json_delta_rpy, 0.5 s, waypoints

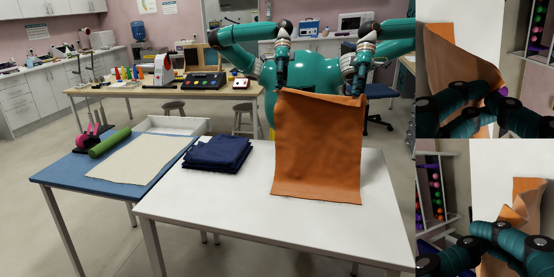R 506 -30 1186, 60 4 -80, -79 -4 -61, 0, tips 0 0 143, 12 -5 141, -12 9 146. L 510 230 1160, 61 -11 -78, 79 -1 61, 0, tips 0 8 144, 12 -4 146, -12 8 142. Base. Camera 1569 128 1476, -83 -37 -41, -36 93 -10

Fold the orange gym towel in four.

{"right": {"position": {"x": -51.3, "y": 1.0, "z": -38.6}, "rotation": {"roll": -0.4, "pitch": 7.4, "yaw": -1.2}, "thumb": {"thumb_x": 0.0, "thumb_y": 25.4, "thumb_z": -19.1}, "index": {"index_x": 0.0, "index_y": -12.2, "index_z": -8.1}, "middle": {"middle_x": 0.0, "middle_y": -24.9, "middle_z": -12.7}}, "left": {"position": {"x": -51.0, "y": 1.6, "z": -39.9}, "rotation": {"roll": -0.9, "pitch": 7.4, "yaw": 2.2}, "thumb": {"thumb_x": 0.0, "thumb_y": -29.8, "thumb_z": -20.3}, "index": {"index_x": 0.0, "index_y": 24.7, "index_z": -14.4}, "middle": {"middle_x": 0.0, "middle_y": 14.1, "middle_z": -10.0}}, "base": {"forward": 0.1, "left": -0.1, "turn_left": 0.0}}
